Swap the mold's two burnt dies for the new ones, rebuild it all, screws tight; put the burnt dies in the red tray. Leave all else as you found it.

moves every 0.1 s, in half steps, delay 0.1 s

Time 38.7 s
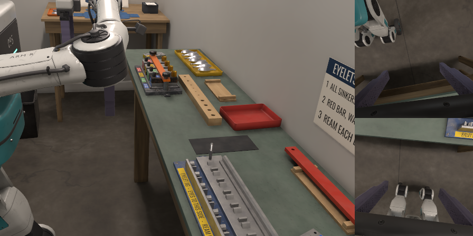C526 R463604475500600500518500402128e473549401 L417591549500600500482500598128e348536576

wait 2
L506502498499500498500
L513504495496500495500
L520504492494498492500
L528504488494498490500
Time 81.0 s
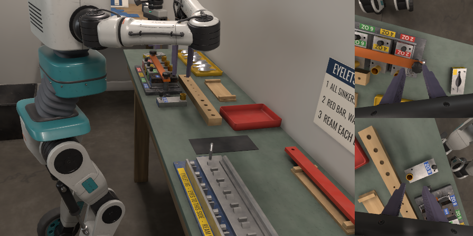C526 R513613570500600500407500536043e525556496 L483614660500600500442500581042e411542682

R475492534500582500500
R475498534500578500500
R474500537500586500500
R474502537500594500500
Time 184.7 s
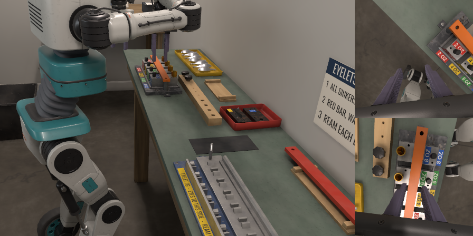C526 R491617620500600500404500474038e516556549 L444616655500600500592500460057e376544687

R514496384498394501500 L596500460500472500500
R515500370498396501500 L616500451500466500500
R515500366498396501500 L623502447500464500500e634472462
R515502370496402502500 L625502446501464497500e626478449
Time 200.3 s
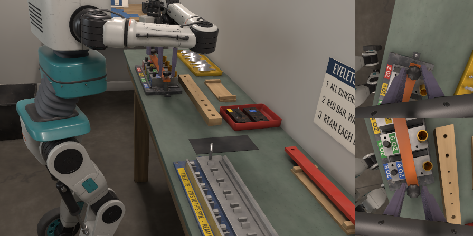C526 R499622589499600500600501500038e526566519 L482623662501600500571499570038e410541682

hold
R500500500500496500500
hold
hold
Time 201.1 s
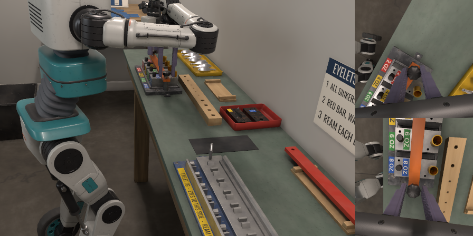C526 R499622589500600500599500511038e526566519 L482623662500600500563499577031e410539682

R500500500500612500500e500492500 L500500500500612500500
R500500500500616500500 L500500500501616502500
R500500500500618500500 L500500500500616500500
R500500500500618500500 L500500500500616500500
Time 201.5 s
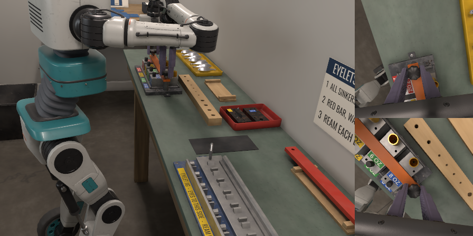C526 R499622589500600501574500433029e526565519 L482623662500600500600500504031e410542683

R500500500500616500500 L500500500500616500500e503508501
R500500500500616500500 L500500500500616500500
R501500502500616500500 L500500500500616500500
R501500502500616500500 L500500500500616500500
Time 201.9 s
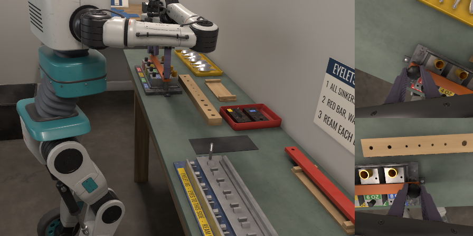C526 R499623588500600500493500400029e526565519 L482623662500600500566500425031e410545683

R501500502500618500500 L500500500500616500500e500502500
R501500502500618500500e501494497 L500500500500616500500
R501500502500616500500 L500500500500616500500
R501500502500616500500 L500500500500616500500
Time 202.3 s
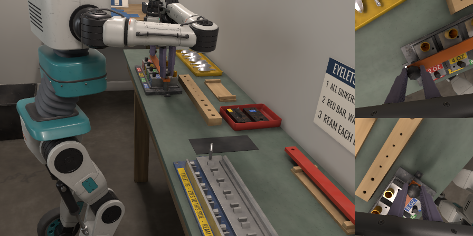C526 R499623588500600500418500443029e526564519 L482623662500600500483500402031e410546684

R502500504500618500500 L500500500500616500500
R502500504500618500500 L500500500500616500500
R502500504500618500500 L500500500500616500500
R502500504502616499500e501494497 L500500500500616500500
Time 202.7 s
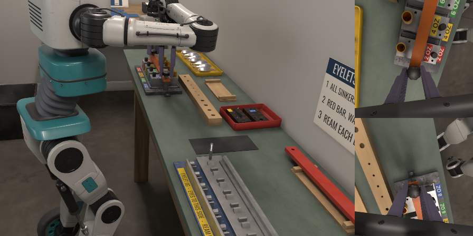C526 R499623588500600499404500529029e526564519 L482623662500600500412500452031e410549684

R502500504502616499500 L500500500500616500500
R502500504500618500500 L500500500500616500500e502502499
R503500503500618500500 L500500500500616500500
R503500503500618500500 L500500500500616500500
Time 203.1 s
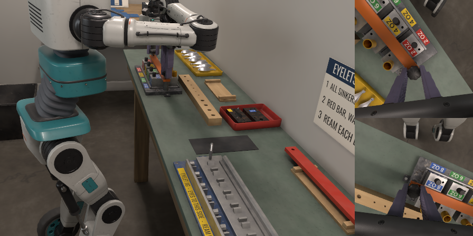C526 R499623588500600499463500593029e526564519 L482623662500600500407500538031e410551685

R503500503500618500500 L500500500500616500500
R503500501500616500500 L500500500500616500500e498502501
R503500501499616498500 L500500500500616500500
R503500501499610498500 L500500500500608500500
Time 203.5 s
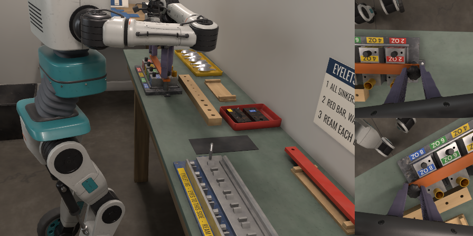C526 R499623588499600500549500587029e526564519 L482623662500600500471500596031e410552685

R503500501500568500500 L500500500500566500500
R503500501500522500500 L500500500500522500500
hold
hold
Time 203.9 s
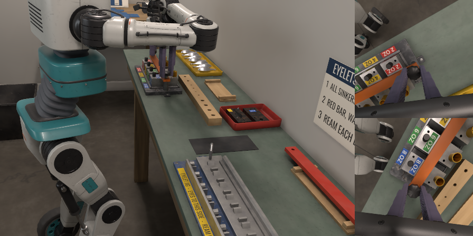C526 R499623589499600500580500560029e526564519 L482623662500600500511500599031e410553685

R503500501500500500510 L500500500500500500510
R503500501500490500509 L500500500500492500507
R503500501500448500500e500496500 L500500500500450500500
R500500500500406500500 L500500500500406500500
R499500498500388500500 L500500500500388500500e497488499
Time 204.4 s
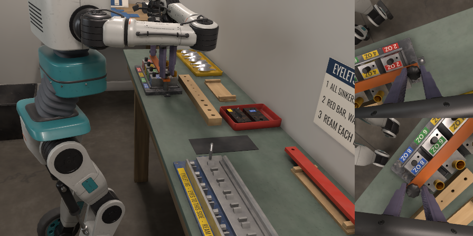C526 R500623589499600500561500579038e526564519 L482623662500600500485500599038e410553685

R499500498500384500500 L500500500500384500500
R500500500500382500500 L500500500500384500500
R500500500500382500500 L500500500500384500500
R500500500500384500500 L501500502500384500500
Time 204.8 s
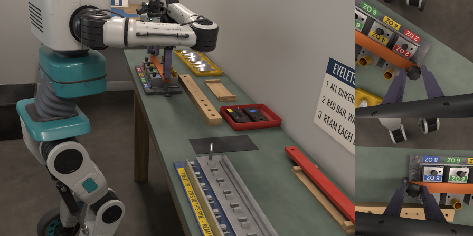C526 R499623589500600499476500597038e526564519 L482623662500600500414500551038e410551685

R500500500502384499500e499496498 L500500500500384500500e499488498
R500500500502384499500 L500500500500384500500
R500500500500384500500 L500498500500384500500
R500500500500384500500 L500500500500384500500
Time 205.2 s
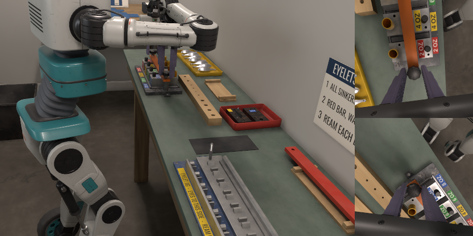C526 R499623588500600500410500543038e526564519 L482623662500600500406500465038e410549684

R500500500500384500500 L500500500502386499500
R502500499500384500500 L500500500502386499500e499488498
R501500502500384500500 L500500500500384500500
R501500502500384500500 L500500500500384500500
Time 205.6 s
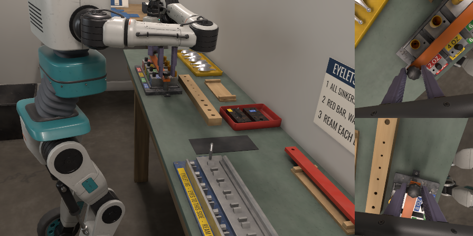C526 R499623589500600500410500456038e526564519 L481623662500600500468500405038e410548684

R500500500500384500500 L500500500500384500500
R499500498500384500500 L500500500500384500500e497484497
R499500498500384500500 L500500500500384500500
R500500500500382500500 L500500500502384499500
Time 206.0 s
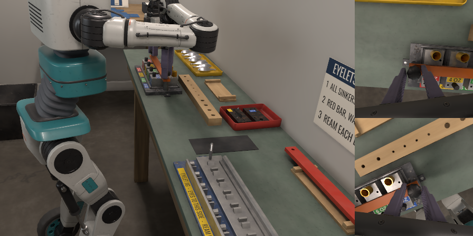C526 R499623589500600500478500402038e526565519 L481623662500600500554500416038e410546684

R501500502500382500500e500494500 L500500500502386499500
R500500500500384500500 L500500500500386500500
R500500500499384498500 L500500500500384500500
R500500500499384498500 L500500500500384500500
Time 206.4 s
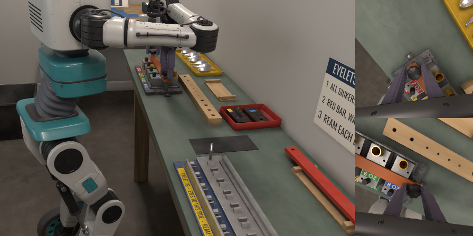C526 R499623589500600500563501422038e526565518 L481623662500600500599500489038e410544683

R500500500500384500500 L500500500500384500500e502484495
R500500500500384500500 L500500500500384500500
R500500500500392500500 L500500500500392500500
R500500500500434500500 L500500500500434500500
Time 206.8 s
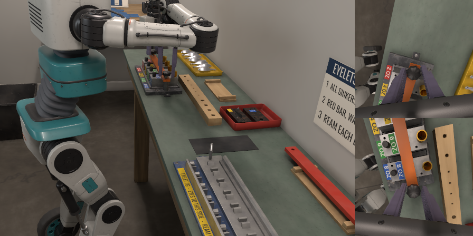C526 R499623589500600500600500499038e526565519 L482623662500600500572500570038e410541682

R500500500500478500500 L500500500500478500500
hold
hold
R500500500500500500462 L500500500500502500462
R500500500500508500500 L500500500500510500500
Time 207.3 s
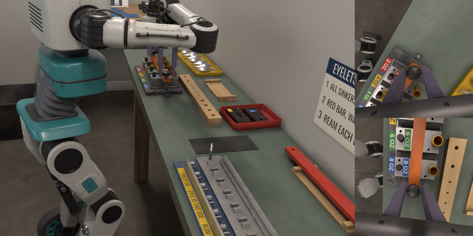C526 R499623589500600500598500518038e526565519 L482623662500600500557500582038e411540682

R500500500500550500500 L500500500500550500500
R500500500500594500500 L500500500500594500500
R503500501500614500500 L498500501500612500500e499508503
R501500502500616500500 L498500501500614500500
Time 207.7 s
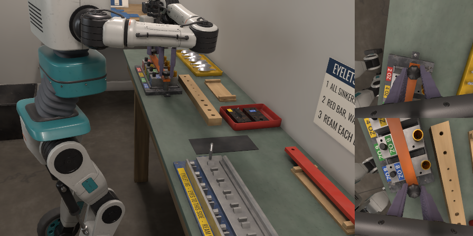C526 R499623589500600500596500471031e526565519 L482623662500600500589500545031e410542682

R501500502500616500500 L500502500500616500500
R501500502500618500500e501492497 L501502502500616500500
R501500502500618500500 L501502502500616500500
R501500502500616500500 L501502502500616500500
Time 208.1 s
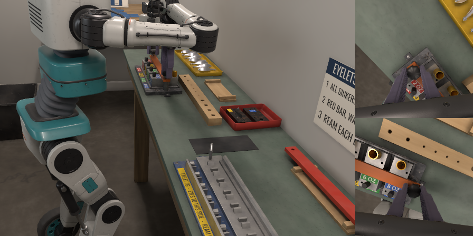C526 R499623588500600500536500407031e526565519 L481623662500600500592500460031e410544683

R501500502500616500500 L501502502500616500500
R501500502500616500500 L501502502500616500500e500504500
R501500502500616500500 L501502502500616500500
R501500502500616500500 L500502500500616500500
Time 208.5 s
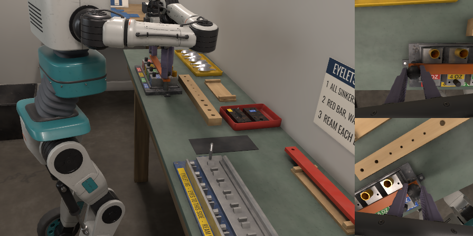C526 R499623588500600500450500413031e526565519 L481623662500600500526500403031e410546684

R501500502500616500500 L500502500500616500500
R501500502500616500500 L500502500500616500500
R501500502500618500500e503492503 L500502500500616500500e501506502
R502500504500618500500 L500502500500616500500
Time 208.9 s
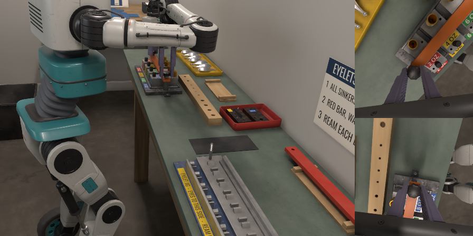C526 R499623588500600500401500484031e526565519 L481623662500600500441500419031e410549684

R502500504500616500500 L500502500500616500500
R501502502500616500500 L500502500500616500500e498502501
R501502502500616500500 L500502500500616500500
R501502502500616500500 L500502500500616500500
